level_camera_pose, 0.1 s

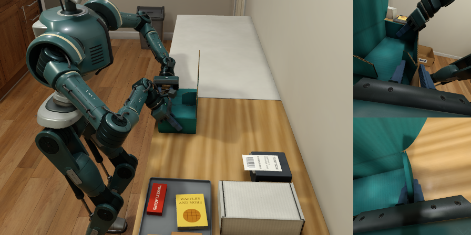R 11 780 1151, 64 77 -5, -8 0 -100, 9. L -49 775 1346, -6 35 -93, -100 2 7, 35. Base. Camera 1673, 0 54 84, 100 0 0
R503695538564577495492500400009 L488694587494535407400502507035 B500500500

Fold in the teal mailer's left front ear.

R503695538564577495492500400000 L490691595494535407400502507035
